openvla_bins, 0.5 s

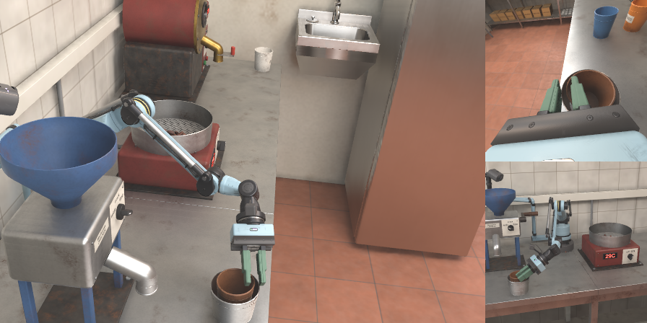R 27 261 1114, 5 88 -48, -99 -3 -17, 22. Camera 890, 8 -86 -51

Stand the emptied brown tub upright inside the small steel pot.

131 58 115 126 128 128 184
